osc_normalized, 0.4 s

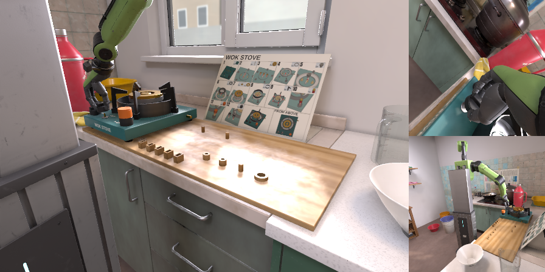R 238 -482 907, -4 -22 -98, 100 -4 -3, 32, tips 15 24 124, 24 71 125, 6 71 125, -10 42 56. Base. Camera -469 91 1097, 43 -83 -35, -89 -46 -2

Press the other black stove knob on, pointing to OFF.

[0.010, -0.014, -0.017, 0.005, -0.002, -0.044, 0.64, 0.000, 0.000, 0.000, 0.000, 0.000, 0.000, 0.000, 0.000, 0.000, 0.000, 0.000, 0.000, 0.000, 0.000, 0.000]
